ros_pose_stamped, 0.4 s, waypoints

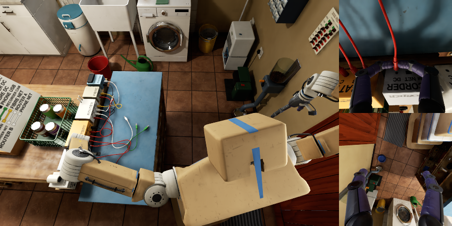R 227 -438 266, 0 0 -100, 0 100 0, 126, tips 0 -74 146, 0 74 147. L 334 663 43, 7 22 -97, -95 31 0, 6, tips 0 12 129, 0 -11 130. Base. Camera -54 227 1077, 47 -9 -88, -24 -97 -3
right_pose: {position: {x: 0.2272, y: -0.4384, z: 0.2658}, orientation: {x: 0.000, y: -1.000, z: -0.001, w: 0.000}}
right_gripper: {position: 0.1261}
right_thumb: {thumb_x: 0.0000, thumb_y: -0.0744, thumb_z: 0.1461}
right_index: {index_x: 0.0000, index_y: 0.0736, index_z: 0.1467}
left_pose: {position: {x: 0.3338, y: 0.6627, z: 0.0429}, orientation: {x: -0.582, y: 0.805, z: 0.068, w: 0.094}}
left_gripper: {position: 0.0062}
left_thumb: {thumb_x: 0.0000, thumb_y: 0.0122, thumb_z: 0.1290}
left_index: {index_x: 0.0000, index_y: -0.0106, index_z: 0.1296}
base: {forward: 0.0000, left: 0.0000, turn_left: 0.000}

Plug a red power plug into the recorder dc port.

right_pose: {position: {x: 0.2271, y: -0.4384, z: 0.2658}, orientation: {x: 0.000, y: -1.000, z: -0.001, w: 0.000}}
left_pose: {position: {x: 0.3361, y: 0.6696, z: 0.0436}, orientation: {x: -0.582, y: 0.805, z: 0.069, w: 0.094}}
left_gripper: {position: 0.0000}
left_thumb: {thumb_x: 0.0000, thumb_y: 0.0063, thumb_z: 0.1253}
left_index: {index_x: 0.0000, index_y: -0.0024, index_z: 0.1253}
base: {forward: 0.0000, left: 0.0001, turn_left: 0.000}
